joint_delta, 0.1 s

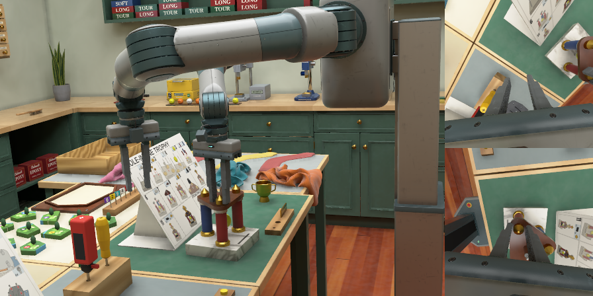R joints 84 -12 -113 97 -99 69 -145, 400 181 171, 0 0 -100, 97 -23 0, 32. L joints 89 50 -106 105 85 -74 9, 583 300 237, 0 0 -100, -73 -69 0, 39. Torso joints 874. Base. Camera -126 1547 642, 34 -91 -22, -94 -34 -6

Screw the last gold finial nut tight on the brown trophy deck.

R498501502499500502528471 B500500500
